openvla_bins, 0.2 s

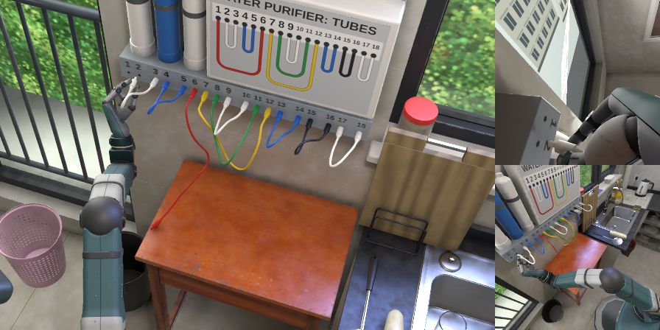R -315 -214 1726, 59 -80 -6, -78 -55 -32, 3, tips 18 34 124, 16 58 126, 7 45 62. Base. Camera 1649, 4 -63 -78

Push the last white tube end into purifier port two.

128 128 128 128 128 128 0 128 128 128 128 128 128 128 128 128 128 128 128
